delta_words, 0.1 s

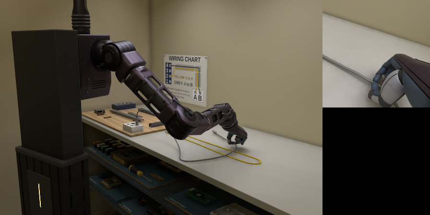R 309 424 1302, -9 94 32, 97 1 24, 0, tips 15 29 90, 16 43 92, 5 38 53, -9 36 48, -18 35 43. Base. Camera 1287, 0 20 98, 100 0 0

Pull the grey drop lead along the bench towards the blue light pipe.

R right 2 down 7 near 2 tipaway 0 open 1t501506497i502493495m500500499r500500500l501499501 B500500500
